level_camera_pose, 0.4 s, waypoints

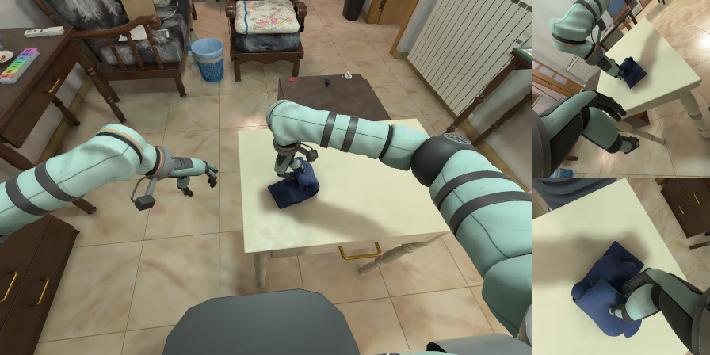R 100 516 358, 67 72 17, -70 69 -18, 6, tips 13 29 105, 18 47 106, 4 49 104. L -150 457 274, 0 100 0, -84 0 -54, 40, tips 12 -13 105, 18 -66 106, 3 -66 105. Base. Head -6 49. Camera 1354, 1 83 55, 100 -1 0
R525629340567572517430569482006t500500500i500500500m500500500 L463614318500600500416500446040t500500500i500500500m500500500 B500500500 E500500

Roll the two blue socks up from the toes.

R525628340567572517430569481076t500464499i499538498m499532501
